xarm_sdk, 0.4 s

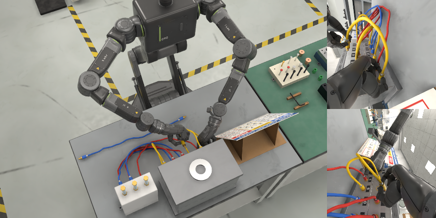R 573 -170 158, 71 19 -68, -1 96 26, 4, tips 17 33 106, 18 59 108, 6 45 63, -10 43 56, -22 42 51. L 623 -52 60, 70 -1 -72, 2 100 0, 6, tips 20 -31 107, 19 -60 108, 6 -45 63, -10 -43 56, -22 -42 51. Base. Camera 1173 -534 1745, -45 19 -87, 41 91 -1
right.set_servo_cartesian([573.2, -169.7, 158.2, 158.9, 43.1, 165.8])
right.set_gripper_position(32)
right.move_thumb(16.8, 33.1, 106.5)
right.move_index(18.2, 58.6, 108.0)
right.move_middle(6.3, 44.8, 62.7)
right.move_ring(-9.7, 43.2, 55.7)
right.move_little(-21.9, 41.9, 51.1)
left.set_servo_cartesian([623.0, -52.1, 60.1, 179.9, 44.1, 178.8])
left.set_gripper_position(52)
left.move_thumb(19.7, -31.4, 106.5)
left.move_index(18.6, -60.0, 108.4)
left.move_middle(6.2, -44.7, 62.9)
left.move_ring(-10.4, -42.7, 55.9)
left.move_little(-22.1, -42.2, 50.9)
base.move(0.0, 0.0, 0.0)

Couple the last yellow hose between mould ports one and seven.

right.set_servo_cartesian([572.4, -169.8, 158.7, 159.0, 43.1, 165.8])
right.set_gripper_position(0)
right.move_thumb(17.0, 38.3, 104.4)
right.move_index(19.5, 50.5, 103.4)
right.move_middle(6.4, 44.4, 62.9)
right.move_ring(-9.8, 42.6, 55.9)
right.move_little(-21.3, 41.1, 51.7)
left.set_servo_cartesian([611.7, -51.8, 57.1, 179.6, 44.7, 179.4])
left.set_gripper_position(94)
left.move_thumb(19.2, -29.6, 106.8)
left.move_index(18.6, -63.5, 108.4)
left.move_middle(6.3, -44.2, 66.9)
left.move_ring(-10.4, -40.7, 57.9)
left.move_little(-22.1, -41.7, 52.9)
